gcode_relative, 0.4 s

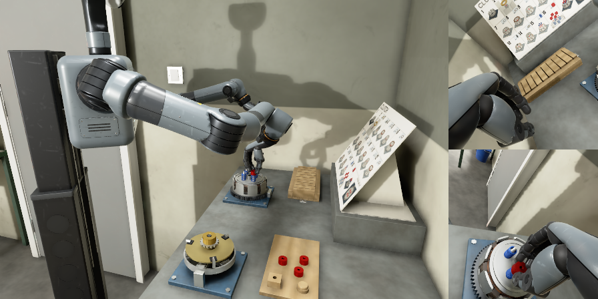R 536 19 121, 0 -1 -100, -41 91 -1, 14, tips 17 32 123, 25 64 124, 6 62 124, -13 41 60. L 626 255 204, 0 1 -100, -86 51 0, 13, tips 17 -32 124, 25 -62 124, 6 -61 124, -13 -40 66. Base. Camera 194 -963 524, 22 93 -30, 97 -23 -1

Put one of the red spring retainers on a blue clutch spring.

T1 G91 G1 X-1.4 Y0.6 Z-0.6 A0.4 B-0.1 C-43.2 S0.3
T1 M100 (thumb) 0.7 3.8 -1.8
T1 M100 (index) -0.2 -3.0 -0.5
T1 M100 (middle) 0.0 -1.8 -0.6
T1 M100 (ring) -0.1 1.0 -1.7
T2 G91 G1 X0.0 Y0.0 Z0.0 A0.0 B0.0 C0.0 S12.9
